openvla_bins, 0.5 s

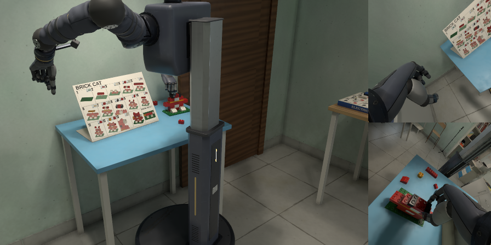R -74 -172 1980, 0 92 39, 52 33 -79, 15, tips 15 25 124, 16 66 125, 7 45 63, -10 43 56, -22 42 51. L -496 -126 1208, 1 92 39, 58 31 -75, 31, tips 15 -15 124, 15 -78 125, 6 -43 74, -10 -40 66, -21 -40 59. Base. Camera 722, -1 -92 -39

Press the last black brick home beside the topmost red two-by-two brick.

129 132 130 128 128 128 1 129 128 127 128 128 128 128 128 128 128 128 128 128 128 128 128 128 128 128 128 128 82 128 128 128 128 128 128 128 128 128 128 128 128 128 128 128 128 128 128
